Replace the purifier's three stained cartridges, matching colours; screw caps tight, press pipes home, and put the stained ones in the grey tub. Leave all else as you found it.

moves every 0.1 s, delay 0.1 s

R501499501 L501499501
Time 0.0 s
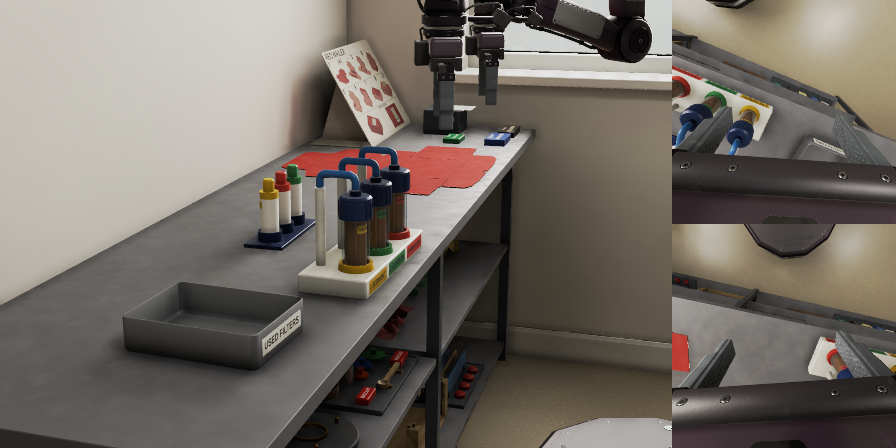C515 R574575747500600500497500400110e651550786 L541566640500600500497500400110e604469612

hold
R499498499500499501500
R495495497500497503500
R491491495500495505500
R488488492500494507500
R485484489500492509500
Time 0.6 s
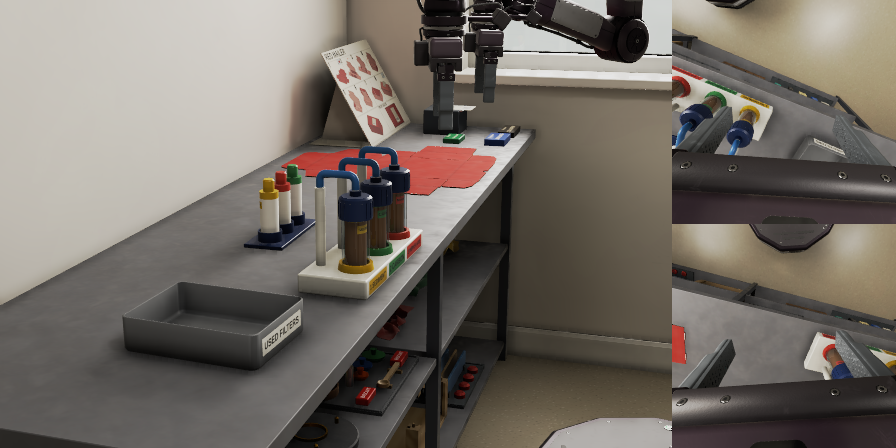C515 R571572745495600500503500400110e647549787 L541566640500600500497500400110e604469612

R482480487501490511500
R480477484501489513500
R479473481501487514500
R479469478502485515500
R479466474503483517500
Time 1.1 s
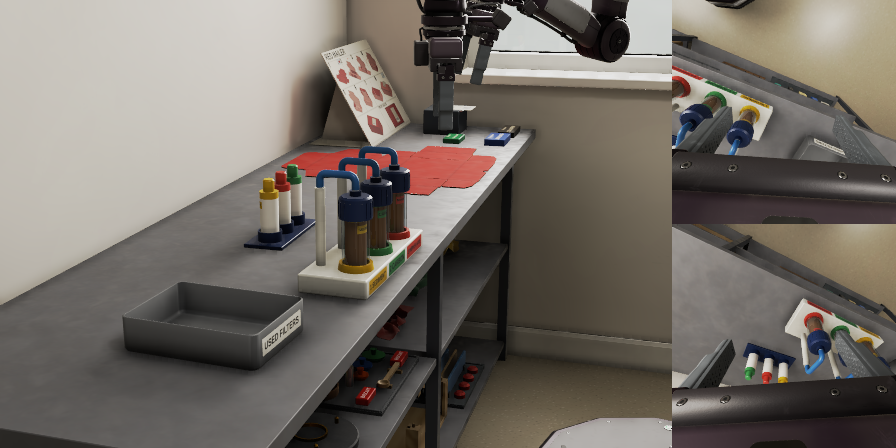C515 R559560736472596499523506403110e635548788 L541566640500600500497500400110e604469612

R481463472503482519500
R484460470504481520500
R487459468505479520500e468488499
R491458466506478521500e468486498
R496458464507477522500
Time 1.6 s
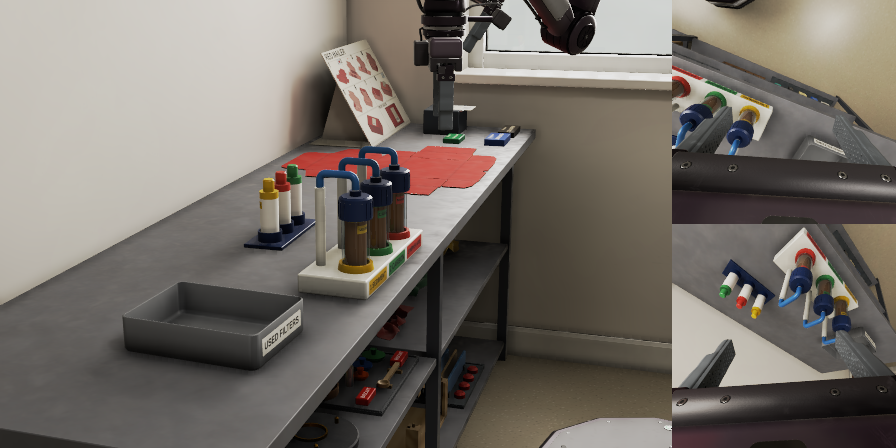C515 R549539719441580491551529419110e617542790 L541566640500600500497500400110e604469612

R501460464509476522500
R506464465511475522500
R511469467513474521500
R515475469515474521500
R517482472517475521500
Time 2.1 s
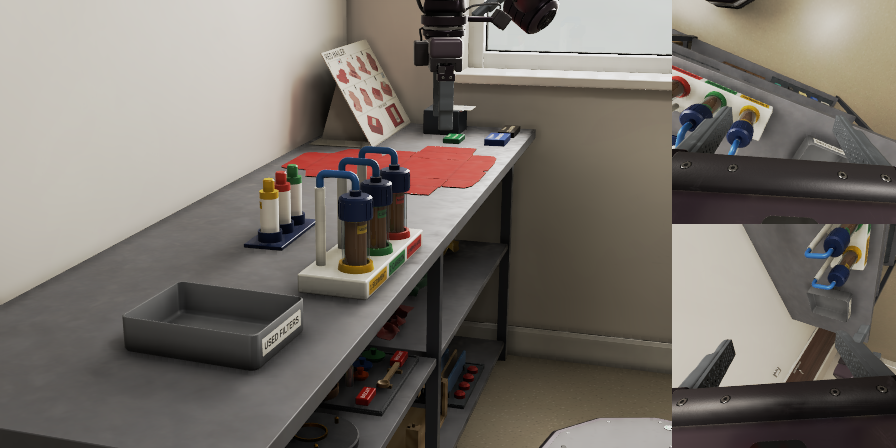C515 R551519699421555472561567458110e598528793 L541566640500600500497500400110e604469612

R518489478519475521500
R518496483521476520500e472462504
R516503490524477519500e476461502
R512508498527478518500e478457505
R507512507529480518500e481452508
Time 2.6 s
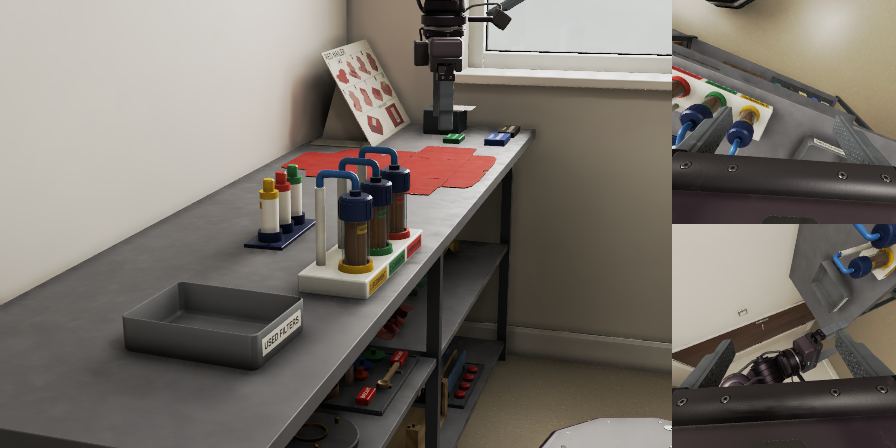C515 R560517688421540454536592517110e583506796 L541566640500600500497500400110e604469612

R501515515531483517500e484453506
R495517523532485516500e489452507
R491520527531487511500e491449507
R492526525527489500500e495453504
R497529519521492490500e498460501
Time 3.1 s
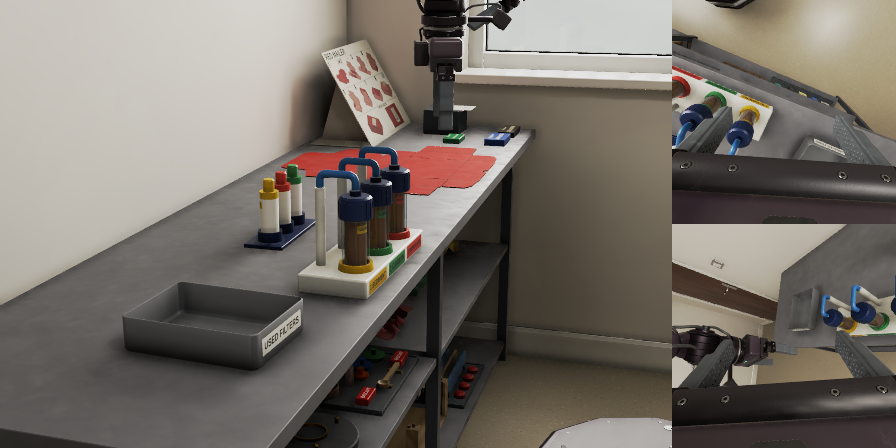C515 R558527699424547455500569572110e576479800 L541566640500600500497500400110e604469612

R501528517516494485500e500466503
R502524519514496484500e502467503
R502520523513497484500e503468502
R503516526513499484500e505469504
R504512527512500484500e506472503
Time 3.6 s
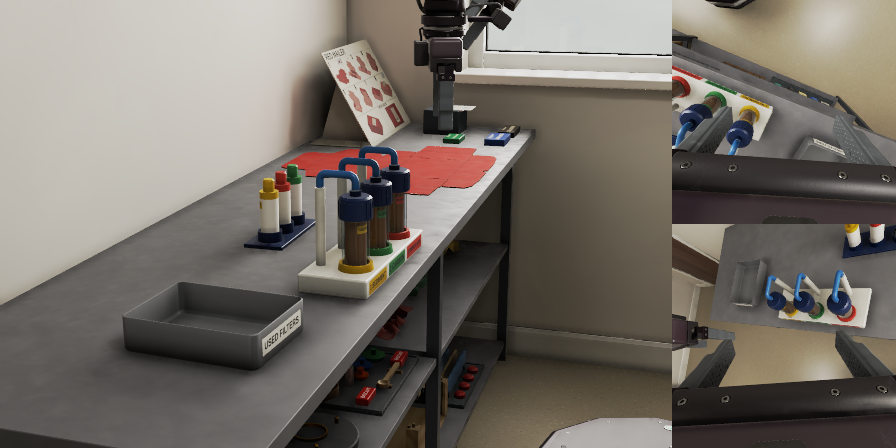C515 R557541710445577467508544590110e578461801 L541566640500600500497500400110e604469612

R504507527511500485500e507473502
R505503527510501485500e507475502
R505501526509502486500e507478501
R505498525508503487500e508479500
R506495523507503488500e508480500
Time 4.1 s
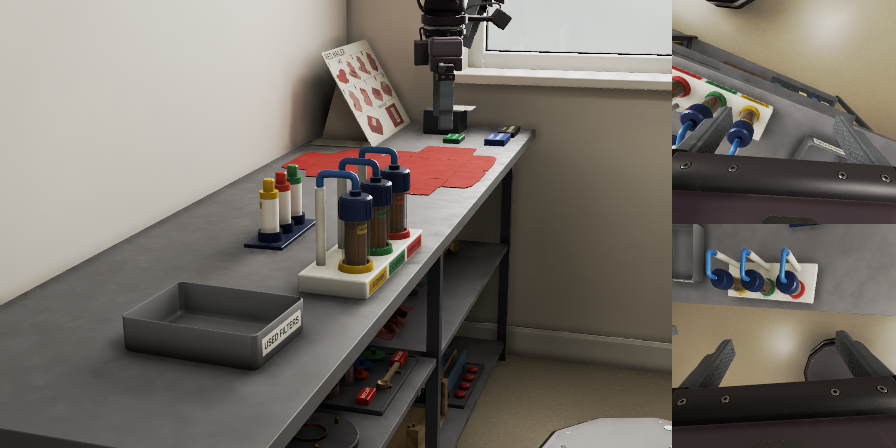C515 R559544724469594484519522596110e582447802 L541566640500600500497500400110e604469612

R507493522506503489500e508482500
R507492520505503490500e508484500
R506491518505503490500e507486500
R506490516504503491500e507487499
R505490513503503493500e506489499
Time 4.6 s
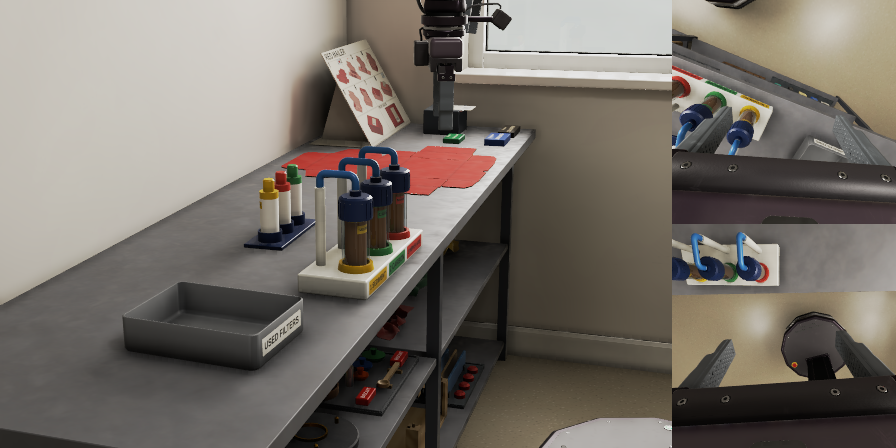C515 R562540734488599496528508596110e587438803 L541566640500600500497500400110e604469612

R505491511502503494500e505491499
R505492510502502494500e504493499
R505494508502501496500e503494498
R504495506501501497500e502496498
R503496504501501498500e501498498
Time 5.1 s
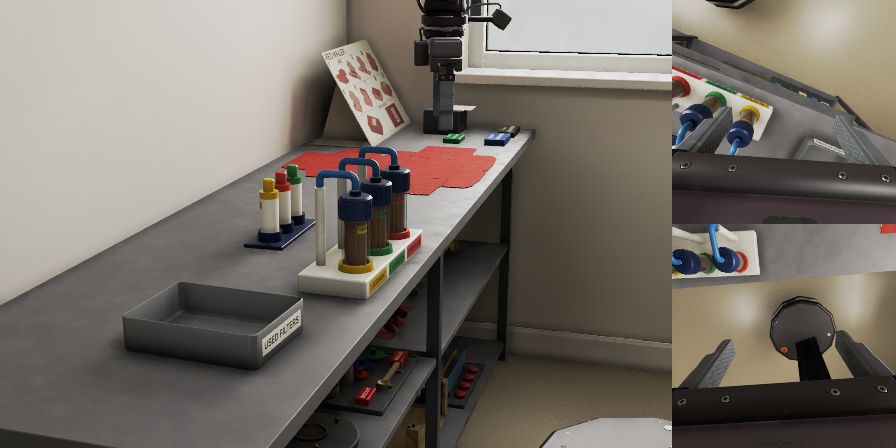C515 R564536739498600500532501595110e590433804 L541566640500600500497500400110e604469612

R502498503e500499498
R502499502
hold
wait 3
R502499502
hold
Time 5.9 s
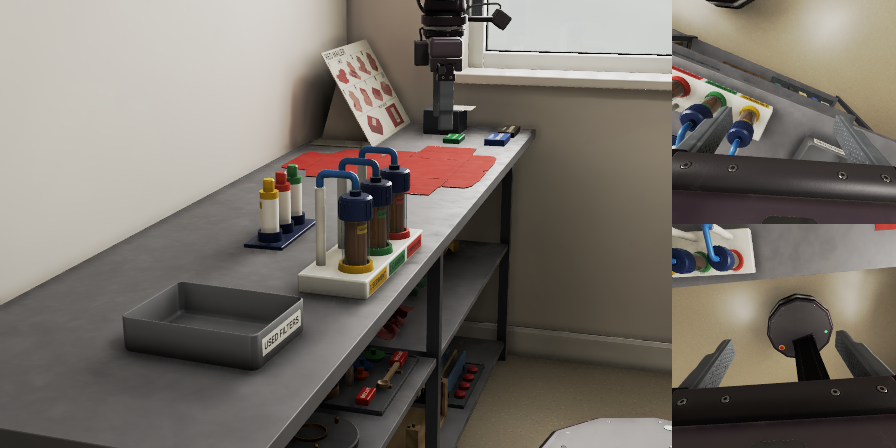C515 R564535740500600500533500594110e590433804 L541566640500600500497500400110e604469612

R502499502
hold
hold
hold
B503502500
B510507499
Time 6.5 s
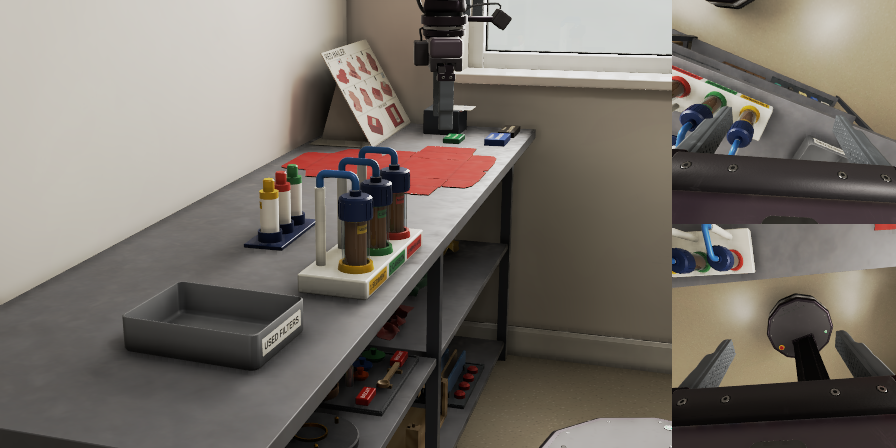C515 R564535740500600500533500594110e590433804 L541566640500600500497500400110e603469612

B519513498
R498501499500500499500 B527518497
B534523496
B539527496
B542529496
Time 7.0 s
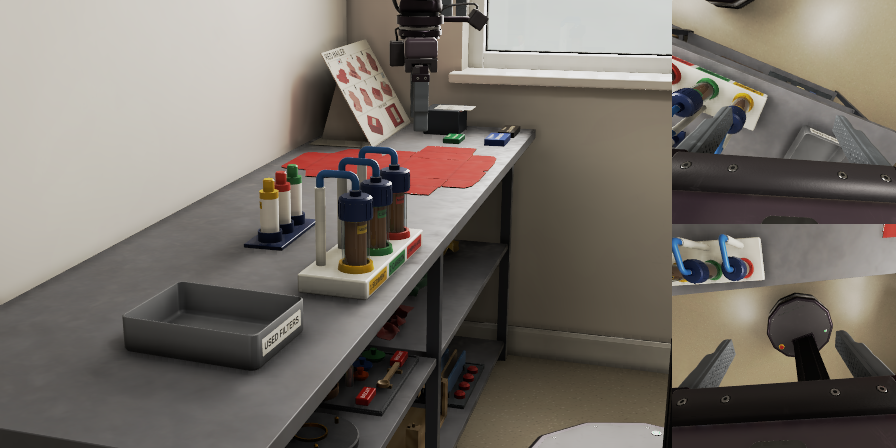C515 R551535733500600500534500594110e575433794 L526566633500600500496500400110e585469603

L503498500 B543529496
B542528496
B539526496
B534523496
R502499502 B528519497
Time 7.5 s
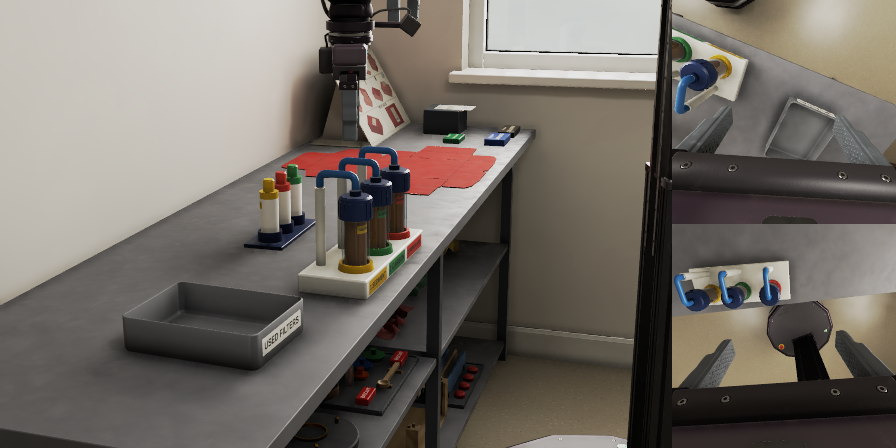C515 R527535719500600500535500594110e553433782 L501566619500600500494500400110e562469589

B521514498
B512509499
hold
hold
hold
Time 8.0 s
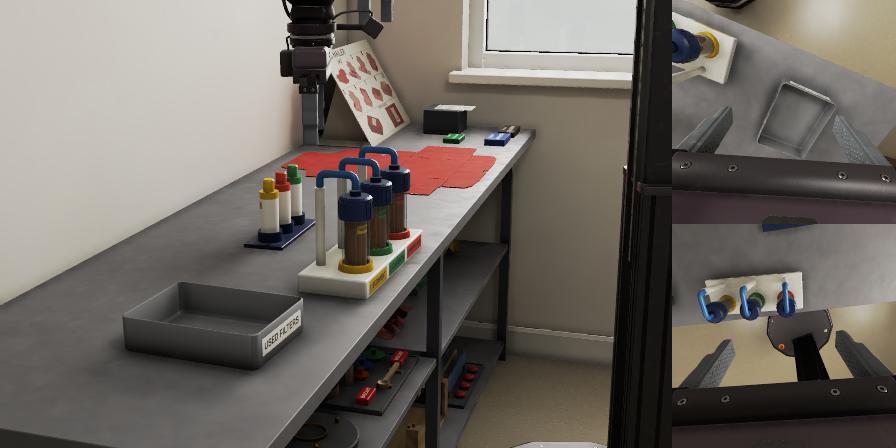C515 R519535715500600500536499593110e547433778 L492566615500600500494500400110e555469585

hold
hold
hold
hold
hold
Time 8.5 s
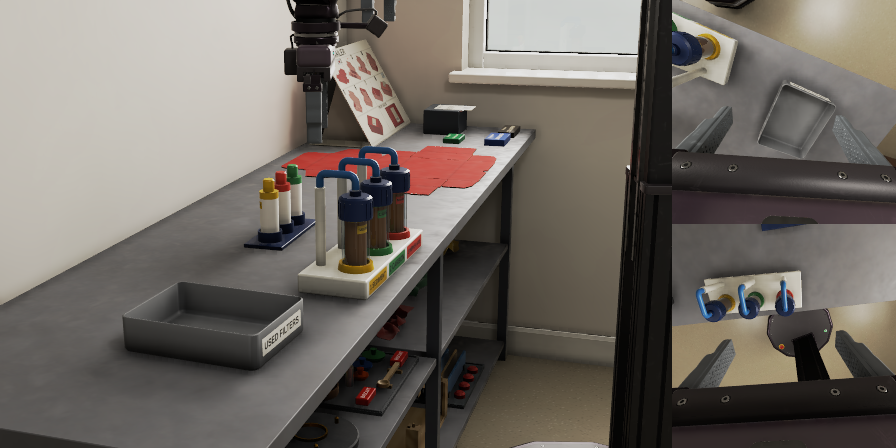C515 R519535715500600500536500593110e547433778 L492567615500600500494500400110e555469586

hold
hold
R502500502 L502499501
R500504501e498505497 L500504501e496505503
R500510500e498511497 L500510501e496510503
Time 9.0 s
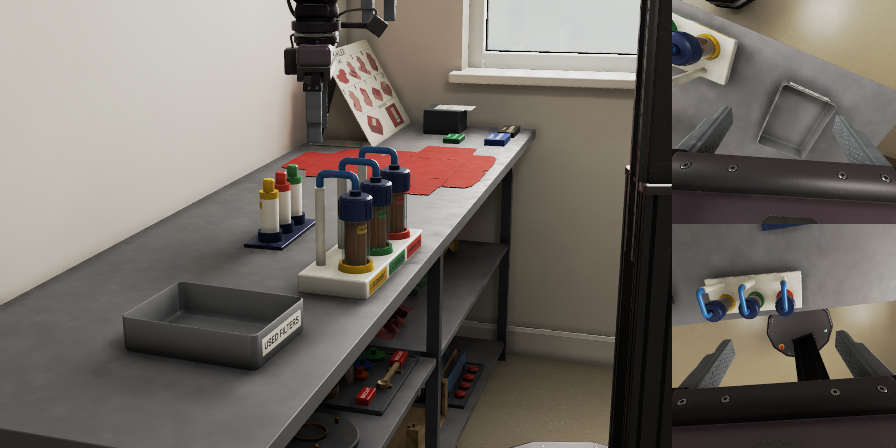C515 R520535715500600500536500593110e547433778 L493566615500600500494500400110e555470586

R501515500e499517498 L501514500e497516502
R501519501e499521499 L501518501e498520502
R502523502e498523498 L502523501e497523502
R502525502e497524498 L502524501e496523503
R502522501e498523498 L501521501e496521503
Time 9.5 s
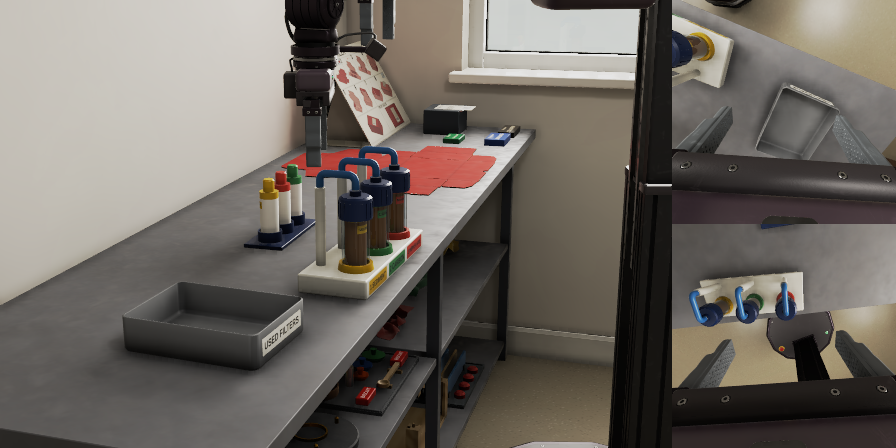C515 R519546715500600500536500593110e546445778 L493577615500600500494500400110e555480586

R501519501e499521498 L501519501e497521502
R501519501e499521498 L501519501e497521502
R501520501e499521498 L502519501e497521502
R501520501e499522498 L502520501e497521502
R501519501e499522499 L501520501e497521502
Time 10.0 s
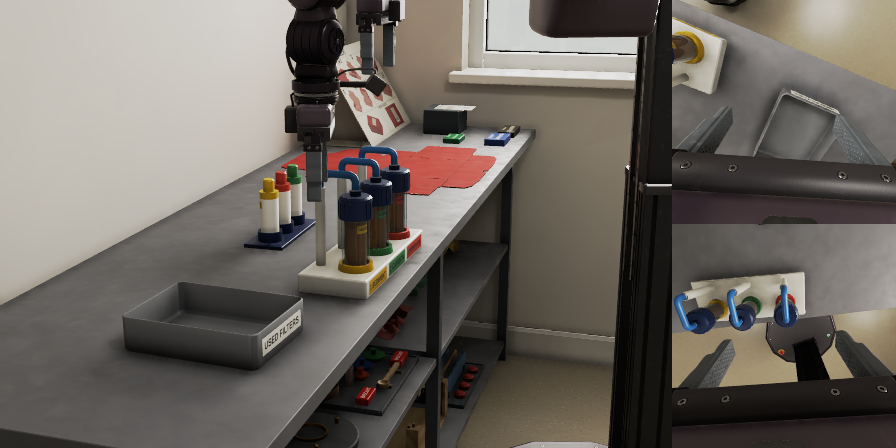C515 R519558715500600500536500593110e546456777 L493589615500600500494500400110e555492586

R502520501e499522499 L501519501e497521502
R502520501e499521499 L501518501e497521502
R501519501e499521498 L501518501e497520502
R501519501e499521498 L501519501e497520502
R501520501e499521499 L502520501e497521502
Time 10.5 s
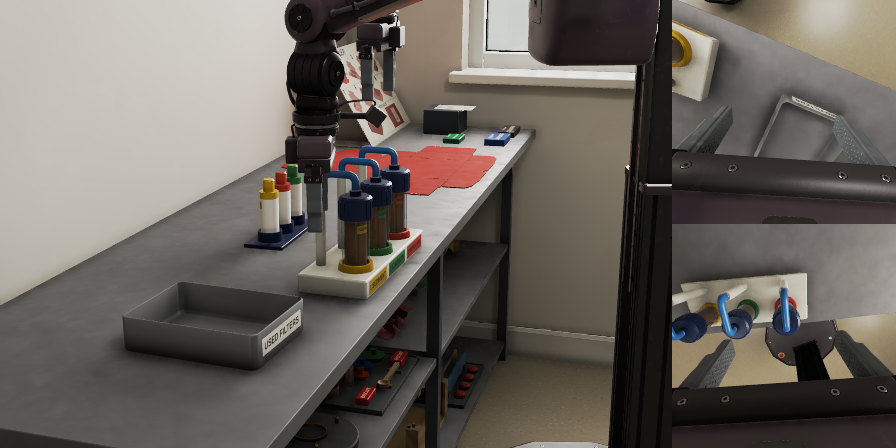C515 R519569715500600500536500593110e546467777 L493600615500600500494500400110e554503586

R501519501e499521499 L502519501e497521502
R501518501e499521499 L501518501e498521502
R502516501e500519499 L501515501e498519502
R502511501e501515499 L501510501e498516501
R501505501e501508499 L501504501
